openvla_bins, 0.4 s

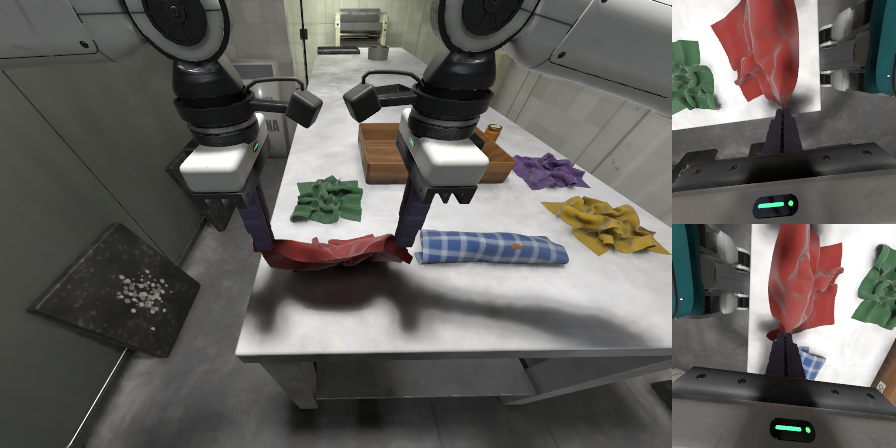R 106 20 345, 0 71 70, -1 -70 71, 2. L -111 24 348, 0 71 71, 2 71 -71, 2. Base. Head 0 45. Camera 429, 0 -71 -71

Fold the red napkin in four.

130 97 106 142 128 128 0 127 98 108 141 128 130 0 128 128 128 128 128
